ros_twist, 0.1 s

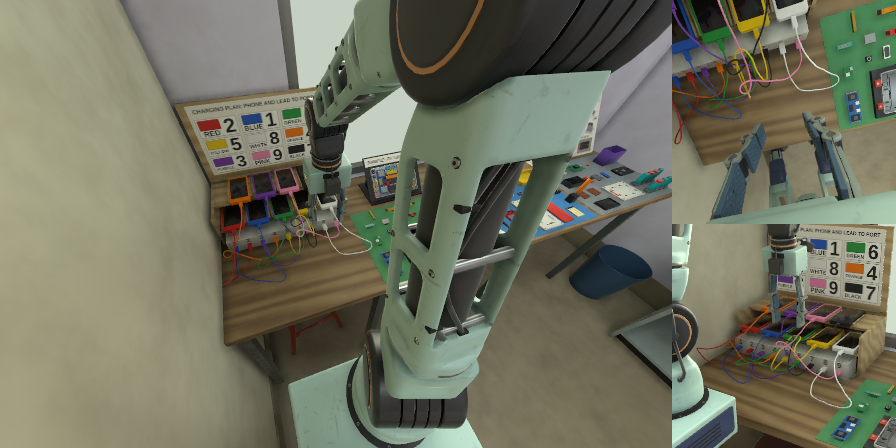R 436 -15 239, 7 0 -100, 0 -100 0, 60. Base. Camera -5 109 708, 64 -22 -74, -32 -95 0

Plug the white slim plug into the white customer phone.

finished: true
